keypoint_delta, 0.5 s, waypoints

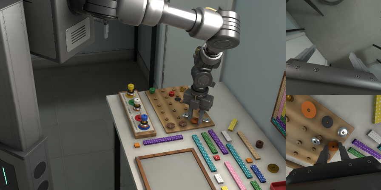R 247 977 1257, 0 100 0, 88 0 -48, 32. L -201 840 1739, 0 100 0, -88 0 48, 110. Camera 1010, 2 57 82, 100 -3 0

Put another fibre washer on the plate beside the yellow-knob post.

R437458530522500486466501517 L500500500
